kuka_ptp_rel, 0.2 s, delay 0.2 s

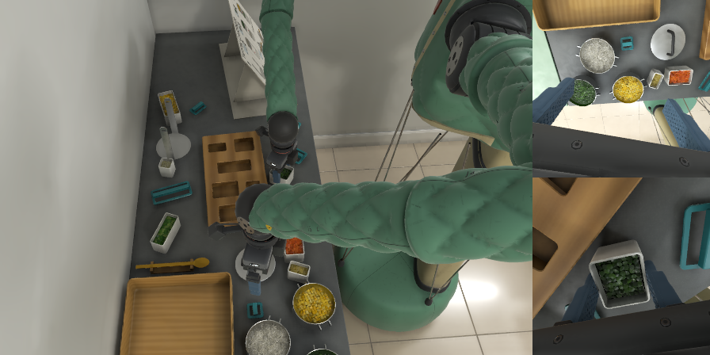R joints 72 9 -116 107 -117 69 -59, 486 158 840, 0 0 -100, -26 -97 0, 54. L joints 7 119 -40 130 96 -48 25, 432 606 1126, 0 0 -100, 0 -100 0, 110. Torso joints 875. Base. Camera 317 1024 2017, 14 -57 -81, -97 -24 -1

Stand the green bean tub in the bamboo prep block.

R: PTP_REL {A1 2.35, A2 1.05, A3 1.17, A4 1.97, A5 2.25, A6 0.87, A7 -2.31}
R: GRIP(47.6)
